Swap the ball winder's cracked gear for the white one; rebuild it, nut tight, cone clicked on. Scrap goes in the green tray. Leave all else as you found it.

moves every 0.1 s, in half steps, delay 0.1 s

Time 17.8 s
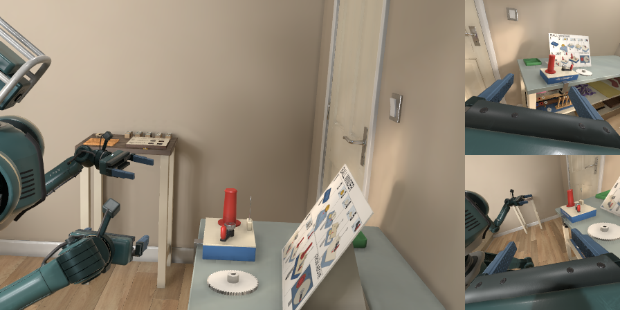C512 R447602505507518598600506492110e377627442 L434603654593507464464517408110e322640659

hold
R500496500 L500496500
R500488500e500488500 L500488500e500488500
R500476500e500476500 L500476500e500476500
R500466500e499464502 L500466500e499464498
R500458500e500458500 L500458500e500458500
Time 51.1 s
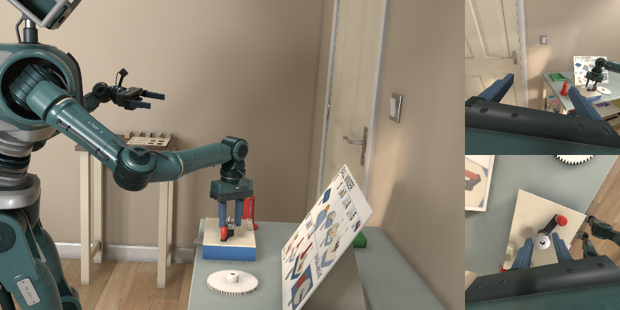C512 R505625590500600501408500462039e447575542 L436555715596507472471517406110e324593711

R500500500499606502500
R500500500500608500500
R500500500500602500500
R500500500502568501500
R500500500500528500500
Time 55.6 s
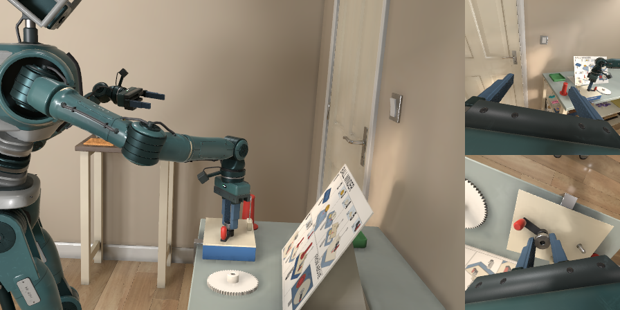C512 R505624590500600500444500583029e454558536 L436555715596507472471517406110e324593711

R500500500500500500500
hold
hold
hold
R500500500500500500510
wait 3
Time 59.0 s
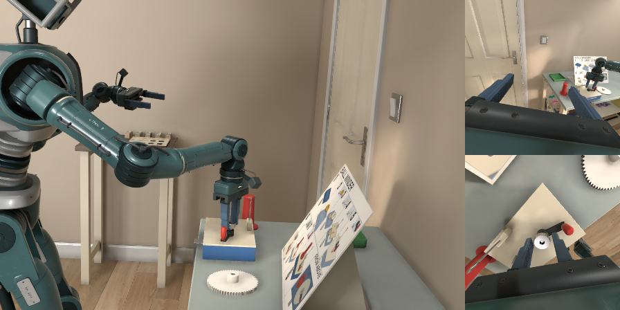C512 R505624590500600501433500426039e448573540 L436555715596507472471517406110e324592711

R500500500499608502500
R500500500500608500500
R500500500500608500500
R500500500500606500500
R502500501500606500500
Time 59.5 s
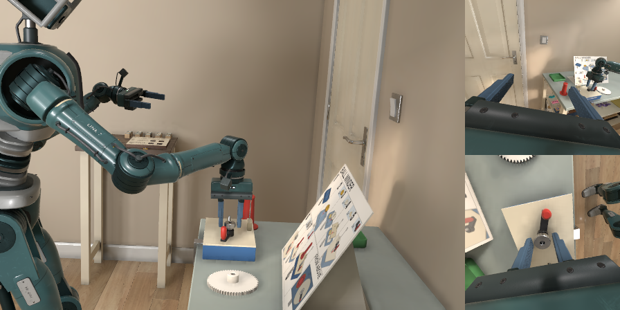C512 R505624590500600500400500505039e447576543 L436555715596507472471517406110e324593711

R500500500502576501500
R500500500501534502500
R500500500500508500500
R500500500500500500477
hold
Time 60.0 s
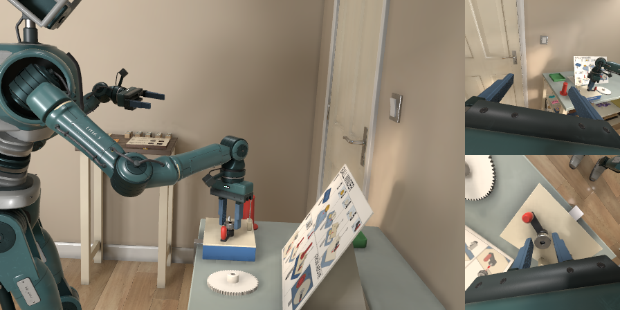C512 R505624590500600501417500556039e445578545 L436555715596507472471517406110e324593711

hold
hold
R500500500500498500500
R500500500500470500500e500500500
R500500500498430499500
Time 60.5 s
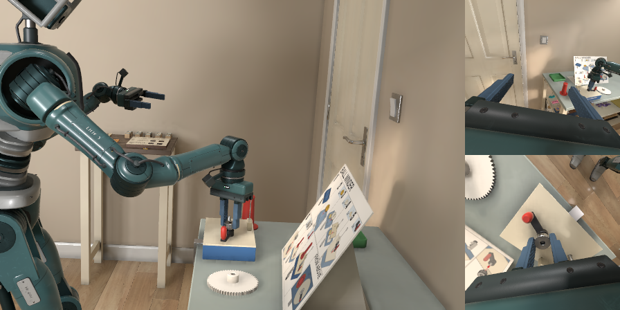C512 R505624590500600501416500554029e445578545 L436555715596507472471517406110e324593711

R500500500498404499500
R500500500499398498500
R500500500499398498500
R500500500501398498500
R500500500501398498500
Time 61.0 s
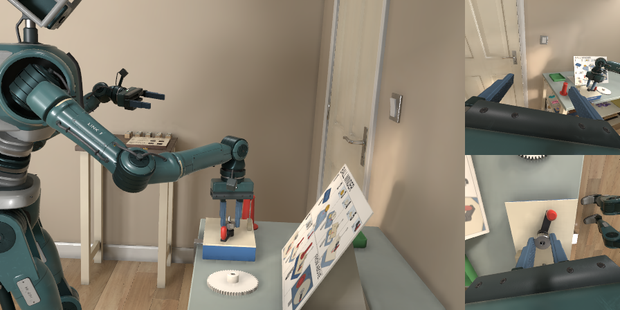C512 R505624590500600500404500471029e447575542 L436555715596507472471517406110e324593711

R498500499499396498500
R498500499501396498500
R498500499501398498500
R498500499501398498500
R498500499500396500500
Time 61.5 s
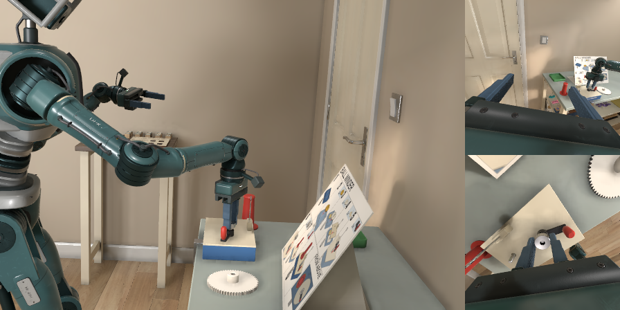C512 R505624590500600500467500406029e449570540 L436555715596507472471517406110e324593711

R498500499500396500500
R498500499500398500500
R498500499500398500500
R498500499501398498500
R498500499501398498500e502494494
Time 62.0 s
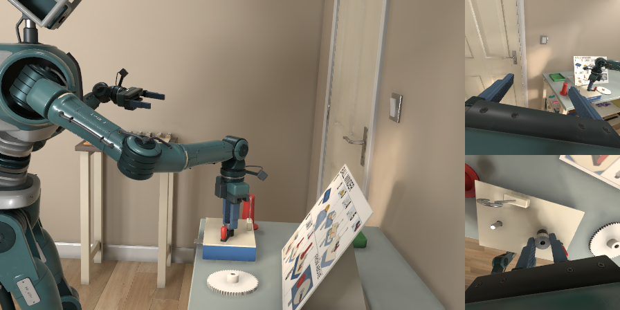C512 R505624590500600500557500418029e451566538 L436555715596507472471517406110e324593711

R498500499498396499500
R498500499498396499500
R498500499501398498500
R498496499500428500500
R498492499500468500500
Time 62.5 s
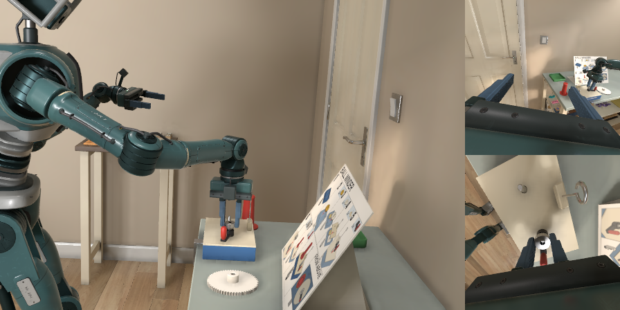C512 R505624590501600500600499498029e452563536 L436555715596507472471517406110e324593711

R498490499
hold
hold
hold
R498482499
R498466501
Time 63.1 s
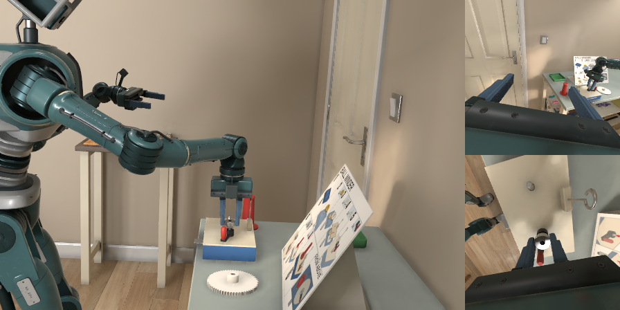C512 R505623590501600500600499502029e452562536 L436555715596507472471517406110e324593711

R497458511500506500500
R494466525500514500500
R490486547499522502500
R485502564500530500500
R481510576498536499500
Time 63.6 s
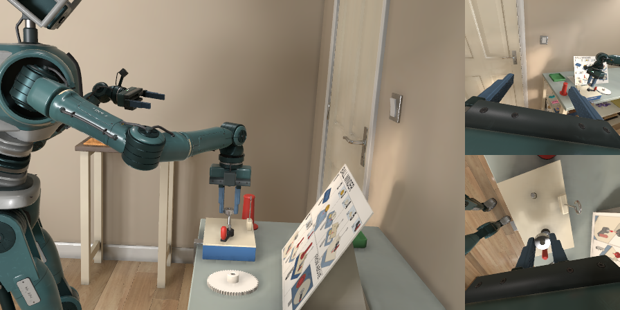C512 R503616597500600500599500490029e454561541 L436555715596507472471517406110e324593711

R480510580500538500500
R482506580500538500500
R480504580500536500500
R481508576500536500500
R482516574501538498500
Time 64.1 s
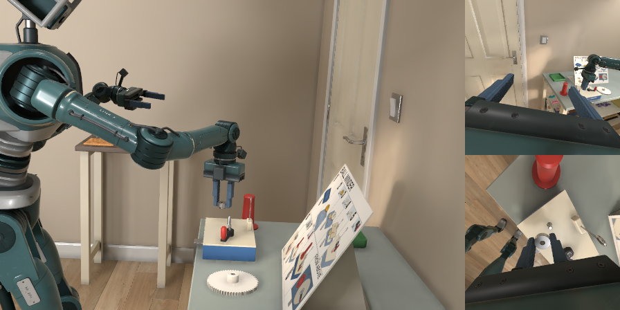C512 R499618616500600500592500460029e456563555 L436555715596507472471517406110e324593711

R484530568502538499500
R485542564502536501500
R487550559500536500500
R488550555500534500500
R490546539501524498500
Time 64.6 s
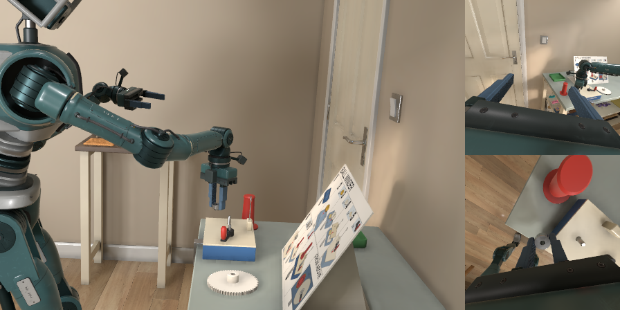C512 R494628635500600500571500429029e453568574 L436555715596507472471517406110e324593711

R495540524501514498500
R499534510500508500500
R500530506
R499530502500502500500
R499526502
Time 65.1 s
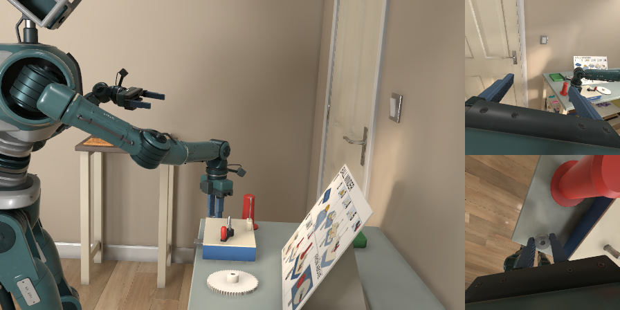C512 R493637640500600500563500422029e450570580 L436555715596507472471517406110e324593711

R500516500
hold
hold
hold
R500502500500500500514
hold
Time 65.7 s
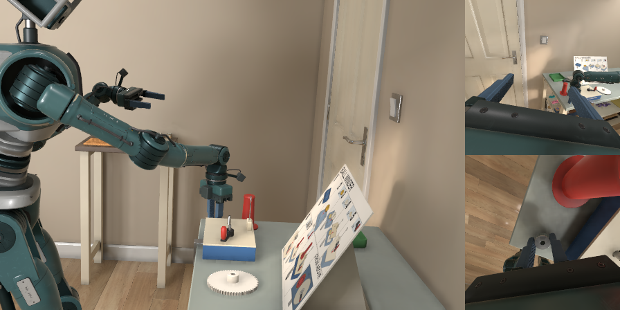C512 R493640640500600500563500422029e449571581 L436555715596507472471517406110e324593711

hold
hold
hold
hold
R500484500
R501468498500500500490e503498489
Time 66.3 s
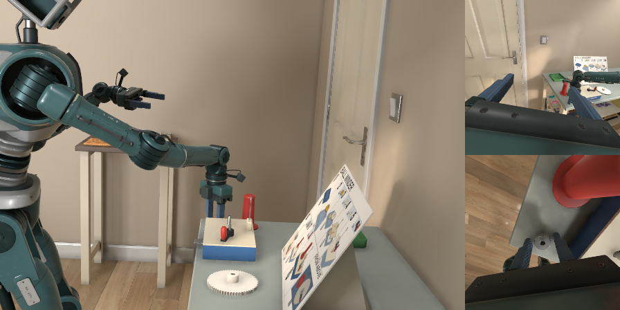C512 R493641640500600500563500422043e449571581 L436555715596507472471517406110e324593711

R500456494502502499500
R501454484503504497500
R505452462505508491500
R508452440506512487500
R509456421509516484500
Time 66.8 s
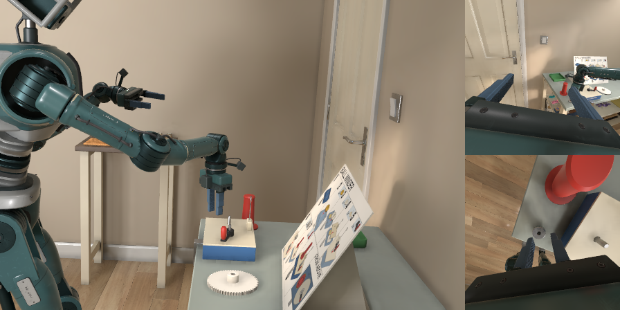C512 R494630636504600502560499420033e452570572 L436555715596507472471517406110e324593711

R511460414510518480500
R511466407510520480500
R511470407510518480500
R512476405510518480500
R510478405510518480500
